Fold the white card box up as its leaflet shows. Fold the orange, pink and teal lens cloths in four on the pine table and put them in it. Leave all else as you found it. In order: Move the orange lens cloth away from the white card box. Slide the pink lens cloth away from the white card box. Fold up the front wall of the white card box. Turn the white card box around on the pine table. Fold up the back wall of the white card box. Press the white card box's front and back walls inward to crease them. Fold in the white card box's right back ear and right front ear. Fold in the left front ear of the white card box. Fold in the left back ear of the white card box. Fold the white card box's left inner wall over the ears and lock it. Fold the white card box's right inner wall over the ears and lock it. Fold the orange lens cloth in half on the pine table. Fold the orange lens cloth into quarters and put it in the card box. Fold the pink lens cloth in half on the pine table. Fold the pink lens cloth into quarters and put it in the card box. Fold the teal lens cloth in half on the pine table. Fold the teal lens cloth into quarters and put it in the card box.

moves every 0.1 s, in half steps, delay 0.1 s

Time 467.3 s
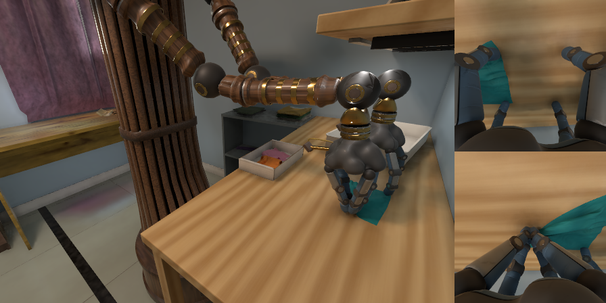C523 R578587357509599491599492506004t500490684i509500683m497513682r491501683e486513423 L615589397501600501497499600158t500589679i587500679m500412679r410500679e528517456

L496490502t500491500i489500500m500512500r512500500
L497488499t500495500i488500500m500512500r512500500
L496490500t500495500i495500500m500505500r512500500
L493492499t500494500i495500500m500505500r505500500
L488494497500498500500t500492500i497500500m500504500r505500500
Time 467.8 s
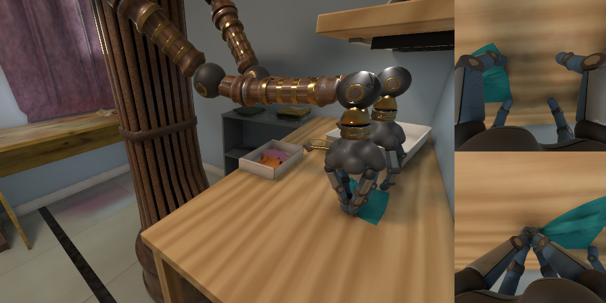C523 R578587357509599491599492506004t500490684i509500683m497513682r491501683e486513423 L614587397502600502497498600132t500578679i574500679m500426679r427500679e528517456

L483494492t500503500m500502500r502500500
L479496492500498500500t500497500i489500499m500510499r511500499
L479496492500498500500t500496500i499500500m500501500r501500500
L482496495500498500500i495500500m500505500r505500500
L489498496i504500500m500497500r496500500
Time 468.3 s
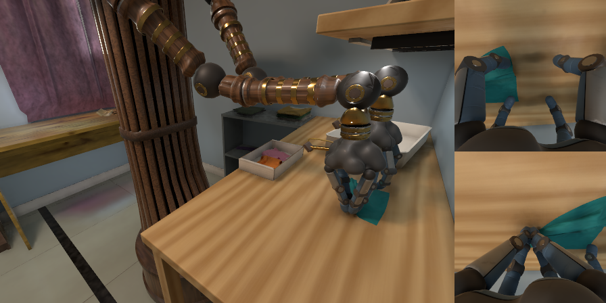C523 R578587357509599491599492506004t500490684i509500683m497513682r491501683e486513423 L610586395502600502495498600120t500571679i568500679m500432679r432500679e525518456

L493500499500498500500i503500500r497500500
L496504500m500497500
L498508501
L498508501
L498506501
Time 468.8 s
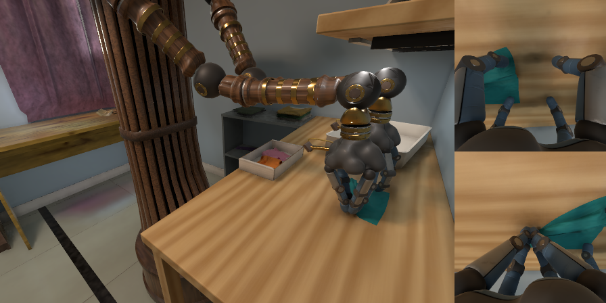C523 R578587357509599491599492506004t500490684i509500683m497513682r491501683e486513423 L609588394502600502494498600121t500571679i570500679m500430679r430500679e525518456

L496504502
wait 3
L498500501
L498502501
L498502501
L498504501
hold
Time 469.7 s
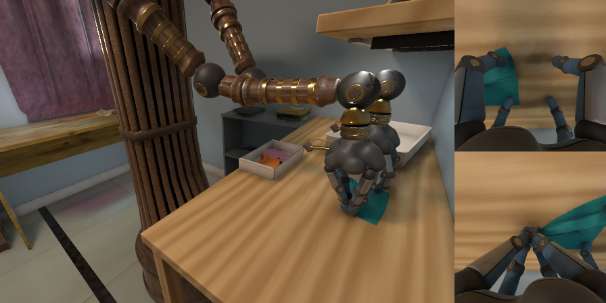C523 R578587357509599491599492506004t500490684i509500683m497513682r491501683e486513423 L609589394501600502494498600121t500571679i570500679m500430678r430500679e525518456

hold
Lm499498501
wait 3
Lt500495500i495499500m499505500r505500500
L496504500i495500500
L495504498t500495500m500505500r505500500
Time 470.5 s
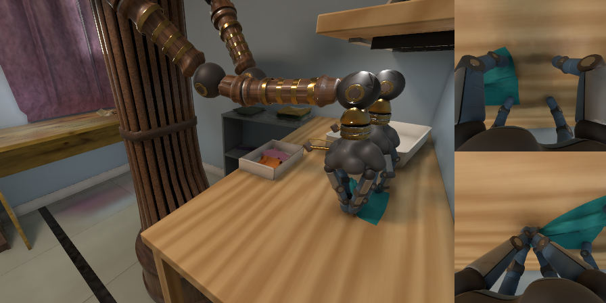C523 R578587357509599491599492506004t500490684i509500683m497513682r491501683e486513423 L609589394501600501494499600117t500568679i569500679m500431679r432500679e525518457

L495504498t500495500i495500500m500505500r505500500
L493504499t500495500i495499500m501505500r505500500
L493502499t500495500i495499500m501505500r505500500
L495502498t500495500i495499501m501505501r505500500
L495502498t500495500i495500501m501504501r505500500
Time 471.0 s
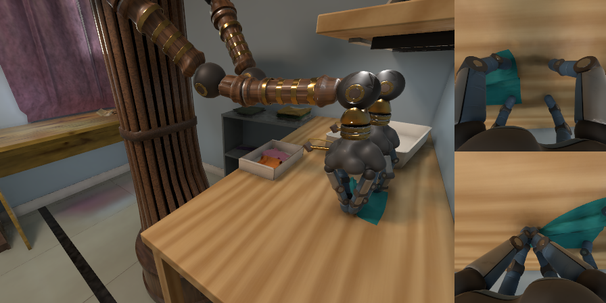C523 R578587357509599491599492506004t500490684i509500683m497513682r491501683e486513423 L608589393501600502494499600104t500561679i563500678m500437678r439500679e524518456

L493502499t500495500i495500500m500504500r505500500
L493504499t500495500i495500500m500505500r505500500
L495504498t500495500i495499500m501505500r505500500
L495502498t500495500i495499500r505500500
L495502498t500495500i495499500m501504500r505500500
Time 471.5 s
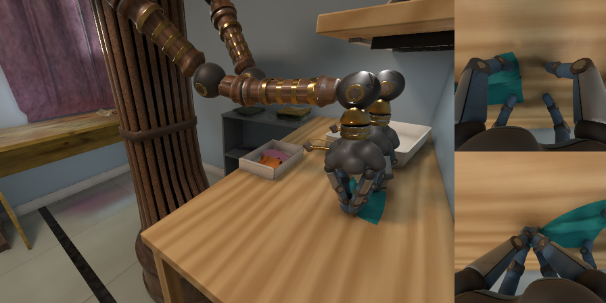C523 R578587357509599491599492506004t500490684i509500683m497513682r491501683e486513423 L608589392501600502494498600090t500553679i556501679m499443678r446500679e524518456

L495502498t500495500i495499500m501504500r505500500
L495502498t500495500i496500500m501504500r505500500
L493502499t500495500i496500500m501504500r505500500
L492502497t500495500i496500501m500504501r505500500
Lt500495500i496499501m500504501r505500500
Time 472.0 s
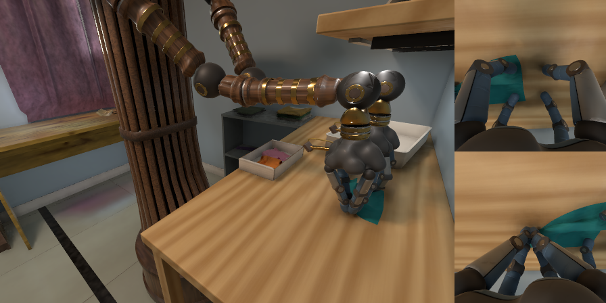C523 R578587357509599491599492506004t500490684i509500683m497513682r491501683e486513423 L607589392501600502494498600077t500545679i550501678m500449678r453500679e524518456

L495502498t500495500i496499501m500504501r505500500
L495502498t500495500i495499500m501505500r505500500
L494502496t500495500i495499500m501505500r505500500
L494502496t500495500i495499500m501505500r505500500
L495502498t500495500i495499500m501504500r505500500
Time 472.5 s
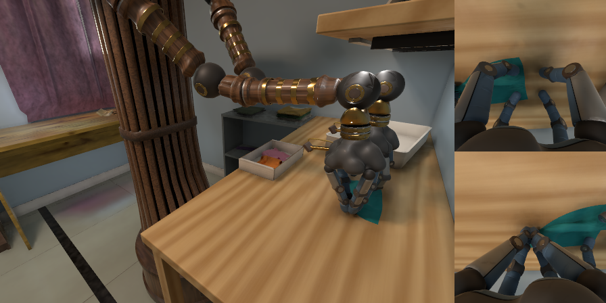C523 R578587357509599491599492506004t500490684i509500683m497513682r491501683e486513423 L606589391501600502494498600062t500537679i543500679m499456678r461500679e524518455

L495502498t500495500i495500500m501504500r505500500
L495502498t500495500i495500500m500504500r505500500
L494502496t500495500i496500501m500504501r505500500
Lt500495500i496499501m500503501r505500500
L495500498t500495500i496499501m501503501r505500500
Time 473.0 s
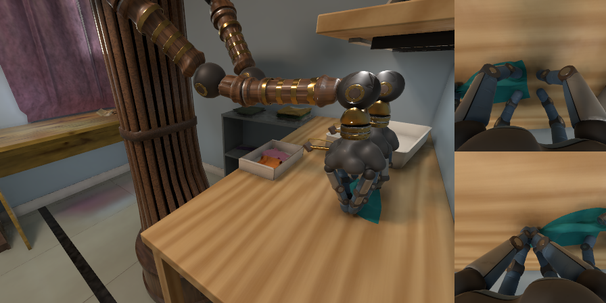C523 R578587357509599491599492506004t500490684i509500683m497513682r491501683e486513423 L605589390501600502494498600047t500529679i535501679m499462678r468500679e523518455

L493502499t500495500i495499500m501504500r505500500
L494502496t500495500i495499500m501505500r505500500
L495502498t500495500i495499500m501504500r506500500
L495500498t500495500i496500501m501504501r506500500
L495500498t500495500i496500501m500504501r506500500
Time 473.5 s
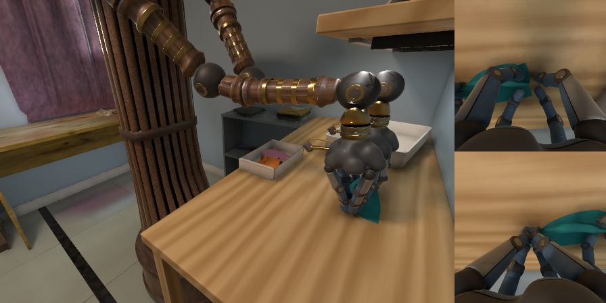C523 R578587357509599491599492506004t500490684i509500683m497513682r491501683e486513423 L605589389501600502494498600033t500521679i528500679m500469678r475500679e523518455

L495502498t500495499i495500500m500504500r506500499
L495502498t500495500i495499500m500505500r506500500
L495502498t500495500i495499500m501505500r506500500
L495502498t500496500i495499500r505500500
L495502498t500495500i495500500m501504500r506500499
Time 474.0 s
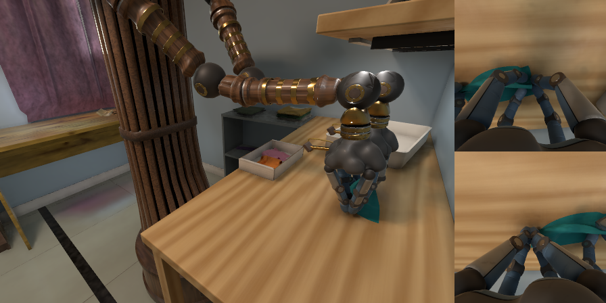C523 R578587357509599491599492506004t500490684i509500683m497513682r491501683e486513423 L604589388502600502494498600018t500513679i520500679m500476678r484500679e523518455

L495504498t500495500i495500500m500504500r506500499
L495504498t500495500i496500501m500504501r505500500
L495504498t500494499i495500500m500504500r506500499
Lt500493500i494500500m500505500r507500499
Lt500492500i499500500m500505500r508501501
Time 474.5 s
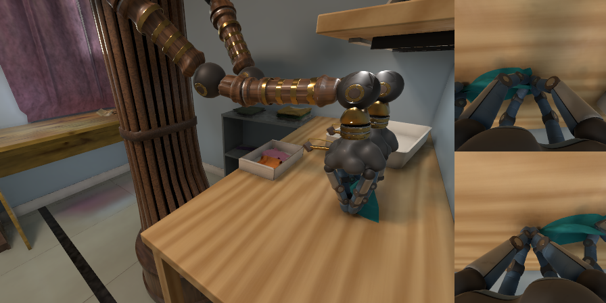C523 R578587357509599491599492506004t500490684i509500683m497513682r491501683e486513423 L603589388502600502494498600008t500510681i515500680m500482679r488499680e523518454

Lt500494499i500500499m500505500r509501500
Lt500498497m500506500r510502498
L496508500m500506500
L496508500500500500500t500496496m500507499
Lm500508499
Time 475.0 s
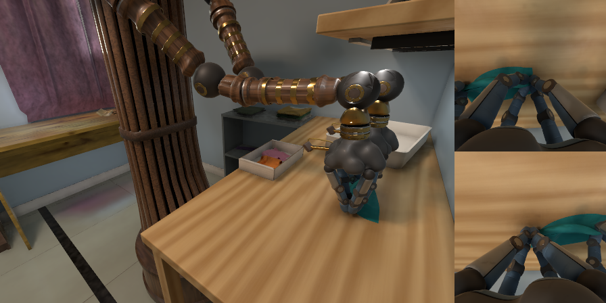C523 R578587357509599491599492506004t500490684i509500683m497513682r491501683e486513423 L603588387502600502494498600005t500511682i516500680m500487680r491500683e522518454

Lm500509500
Lm500510499
Lt500490495i494499497m499509495r510500495
Lt500485492i487499493m500514489r519499490
L497508503t500481489i480499489m500521484r526498486
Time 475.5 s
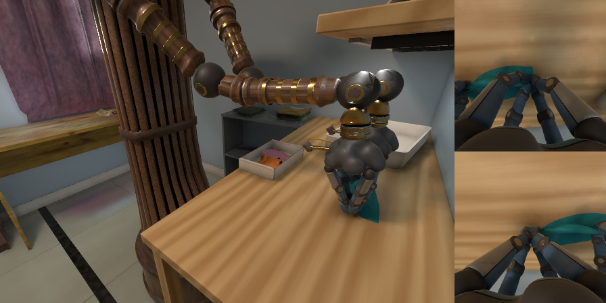C523 R578587357509599491599492506004t500490684i509500683m497513682r491501683e486513423 L603588387502600502494498600001t500512682i516501680m500491682r490502684e522518454

Lt500481489i480499488r527499485
hold
Li481500489r527500485
hold
R496494502501500497500 L496504500499500498500
R496488502500500496500 L496500502497500497500
R496486500498500494500 L494496502494502496500
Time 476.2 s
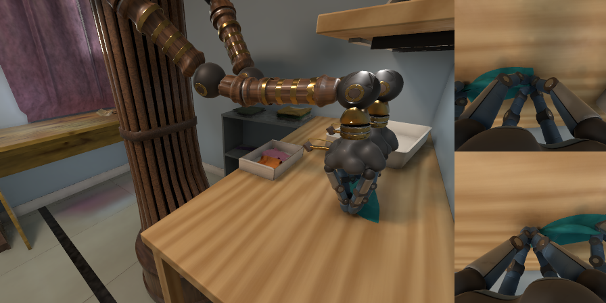C523 R578586357510599491599491506004t500490684i509500683m497513682r491501683e485514424 L603588387504600502494499600001t500510681i515500679m500490681r491500683e521519455

R496484502497500493500 L494492502493502494500
R497484503497500493500 L496486502492500492500
R496486502494500492500 L497484503490500491500
R496490502494500492500 L496484502490500491500
R494490502494500492500 L494486502490500491500
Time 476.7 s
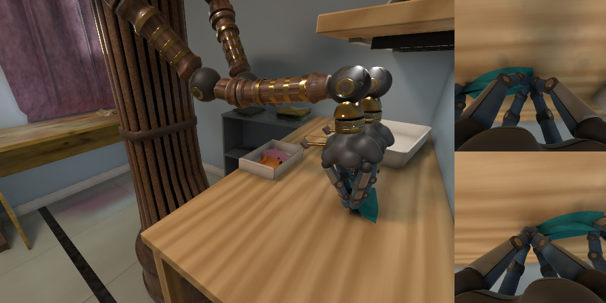C523 R578582357517598487599484507004t500490684i509500683m497513682r491501683e480518427 L603586388510599494495507600001t500510681i515500679m500489681r491500683e516524461

R494490501492500492500 L496484502492500491500
R494490502492500492500 L495484504491500489500
R497488503494500492500 L494484502491500489500
R494488502494500492500 L495486504491500489500
R495488504494500492500 L495484504491500489500
